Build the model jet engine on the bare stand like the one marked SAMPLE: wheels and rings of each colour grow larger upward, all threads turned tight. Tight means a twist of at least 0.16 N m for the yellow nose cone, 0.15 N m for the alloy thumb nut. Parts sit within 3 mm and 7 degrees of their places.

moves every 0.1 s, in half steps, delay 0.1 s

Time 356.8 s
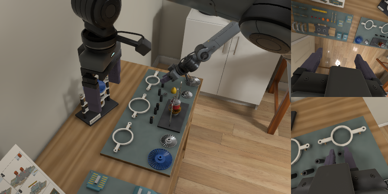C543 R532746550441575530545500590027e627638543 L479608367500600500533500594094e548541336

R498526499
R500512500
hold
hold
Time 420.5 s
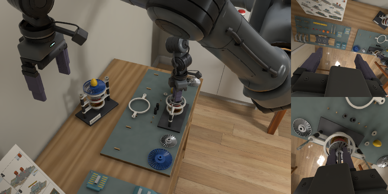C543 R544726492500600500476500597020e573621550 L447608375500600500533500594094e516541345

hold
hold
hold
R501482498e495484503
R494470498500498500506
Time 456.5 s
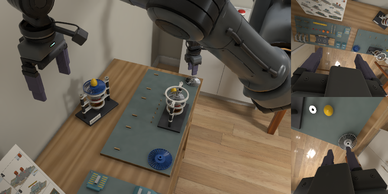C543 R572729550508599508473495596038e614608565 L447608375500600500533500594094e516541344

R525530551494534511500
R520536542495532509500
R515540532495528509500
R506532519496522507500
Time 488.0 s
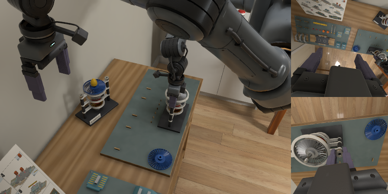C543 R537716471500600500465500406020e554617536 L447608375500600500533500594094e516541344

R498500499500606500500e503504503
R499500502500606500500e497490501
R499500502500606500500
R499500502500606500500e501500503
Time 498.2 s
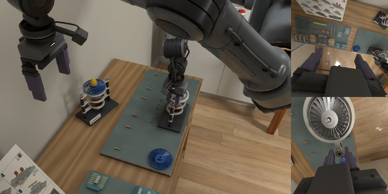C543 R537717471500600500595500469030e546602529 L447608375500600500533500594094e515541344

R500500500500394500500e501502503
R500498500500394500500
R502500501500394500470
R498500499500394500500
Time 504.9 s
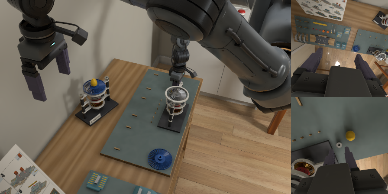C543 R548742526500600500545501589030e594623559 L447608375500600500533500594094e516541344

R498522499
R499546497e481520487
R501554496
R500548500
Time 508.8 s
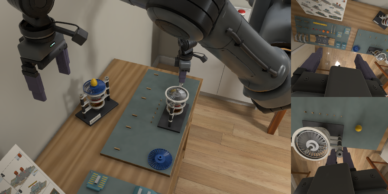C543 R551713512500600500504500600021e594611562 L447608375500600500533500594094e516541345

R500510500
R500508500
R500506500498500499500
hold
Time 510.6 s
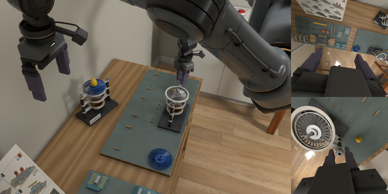C543 R551716512501600499443501582031e592610561 L447608375500600500533500594094e516541345

R502500501500394500500
R498500499500396500500e488488498
R500500500500394500500
R500500500500394500500
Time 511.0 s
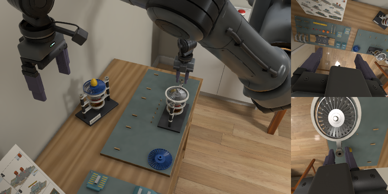C543 R551716512501600500401501515031e590608561 L447608375500600500533500594094e516541344

R500500500500396500500e492488499
R500500500500396500500
R500500500500394500500
R500500500500394500500e494490500
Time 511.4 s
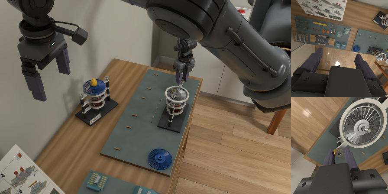C543 R551716512501600501422501438031e589606561 L447608375500600500533500594094e515541344

R500500500499394502500
R500500500500396500500e504504501
R500500500500396500500
R500500500500394500500
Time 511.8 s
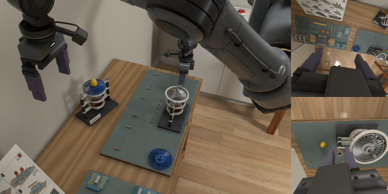C543 R551716512500600501492501400031e588605561 L447608375500600500533500594094e516541345

R500500500500394500500
R498500499500394500500e506504502
R500500500500394500500
R502500501500396500500
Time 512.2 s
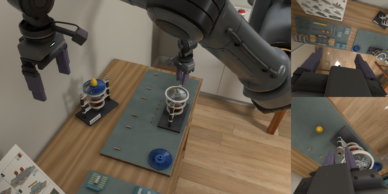C543 R551716512500600501567501426031e588605561 L447608375500600500533500594094e516541345

R499500502500396500500
R498500499500394500500e503500503
R500500500500394500469
R502500501500394500500
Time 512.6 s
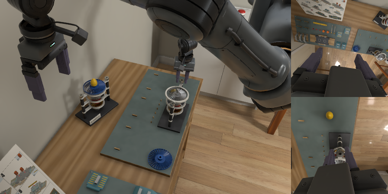C543 R551716512499600500600501499031e589605561 L447608375500600500533500594094e515541344

R498500499500442500500
R501500498500530500500
R500500500500588500500
R500500500500604500500
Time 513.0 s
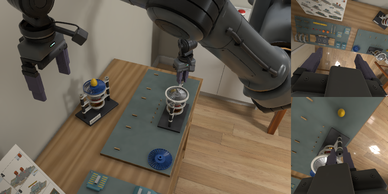C543 R551716512499600500595501531021e589605561 L447608375500600500533500594094e515541344

R500500500500604500500e506508502
R498500499500604500500
R498500499500604500500
R498500499499604502500
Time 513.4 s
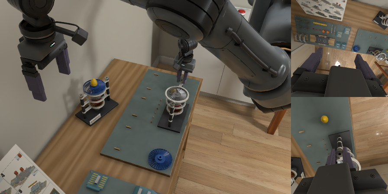C543 R551716512500600500588500453020e590607561 L447608375500600500533500594094e515541344

R500500500499604502500e504502501
R500500500500604500500
R500500500500606500500
R498500499500604500500
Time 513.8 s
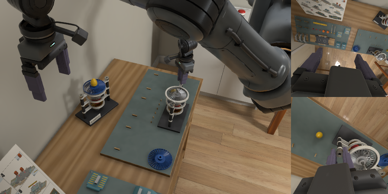C543 R551716512500600501527500404020e591609561 L447608375500600500533500594094e516541344

R500500500500604500500
R500500500500604500500
R500500500500604500500e502502501
R500500500500604500500
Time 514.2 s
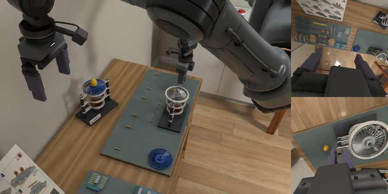C543 R551716512500600500449501414020e593612561 L447608375500600500533500594094e516541344

R500500500500604500500
R500500500500604500500
R500500500500604500500
R500500500500604500500e501504498
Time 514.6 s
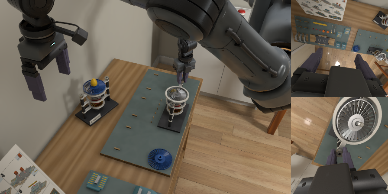C543 R551716512501600500403501477020e594613561 L447608375500600500533500594094e516541344

R500500500500606500500
R500500500500604500500
R500500500500604500500
R500500500498604499500
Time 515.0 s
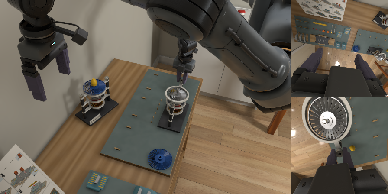C543 R551716512500600500416500555020e595615561 L447608375500600500533500594094e515541344

R500500500498604499500e508502503
R500500500500604500500
R500500500500604500510
R500500500498606499500
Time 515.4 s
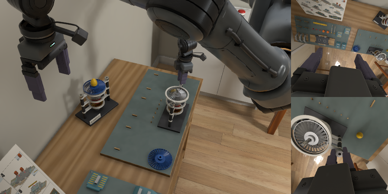C543 R551716512500600499472501596020e596616561 L447608375500600500533500594094e516541344

R500500500500580500500e504502501
R500500500500538500500
hold
hold
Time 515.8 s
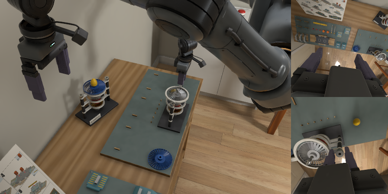C543 R551716512500600499538501593030e597617561 L447608375500600500533500594094e516541344

hold
hold
R500500500500454500500
R500500500500410500500
R500500500500398500500e495490503
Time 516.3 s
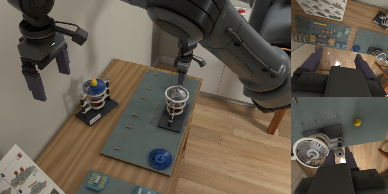C543 R551716512500600499524501597030e597617561 L447608375500600500533500594094e516541344

R500500500500396500500
R500500500500394500500
R500500500500396500500
R500500500500396500500e491488501
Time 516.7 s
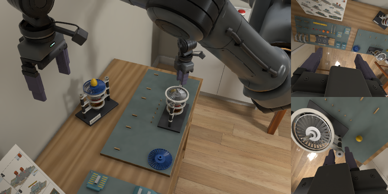C543 R551716512501600499447501585030e596616561 L447608375500600500533500594094e516541344

R500500500502396501500
R500498500502396501500
R502500501500396500500
R500500500500396500500
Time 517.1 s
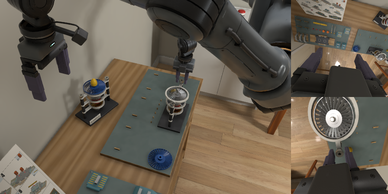C543 R551716512501600500402501520030e594614561 L447608375500600500533500594094e516541344

R500500500500396500500e490488499
R498500499500396500500
R499500502500396500500
R502500501500394500500
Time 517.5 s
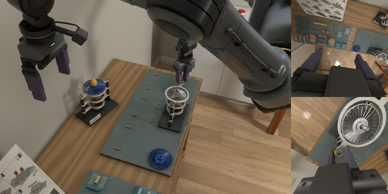C543 R551716512501600501418501443030e593612561 L447608375500600500533500594094e515541344

R500500500500396500500
R498500499500396500500e492488499
R500500500500396500500
R500498500500396500500
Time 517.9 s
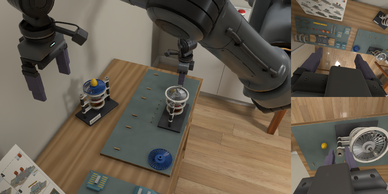C543 R551716512500600501485501401030e592610561 L447608375500600500533500594094e515541344

R501500498500396500500
R500500500500396500500e496488501
R500500500500396500500
R498500499500396500500
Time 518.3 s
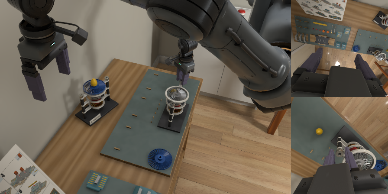C543 R551716512500600501561501421030e591608561 L447608375500600500533500594094e515541344

R500500500500396500500e494486500
R500500500500396500500
R500500500500396500470
R500500500500396500500
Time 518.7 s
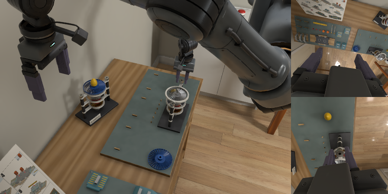C543 R551716512499600500599501489030e589606561 L447608375500600500533500594094e515541344

R500500500500410500500
R500500500500486500500
R500500500500566500500e500502500
R498500499500598500500
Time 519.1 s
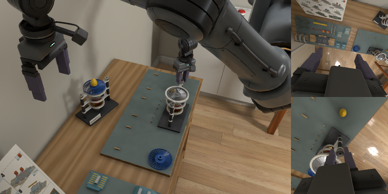C543 R551716512499600500592501539021e589605561 L447608375500600500533500594094e515541344

R500500500500604500500
R500500500500604500500
R500500500500604500500
R500500500500606500500e502506501
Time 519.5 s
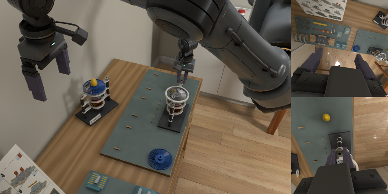C543 R551716512499600500593501463021e590607561 L447608375500600500533500594094e516541344

R500500500500606500500
R500500500500604500500
R500500500500604500500
R500500500499604502500e506506500
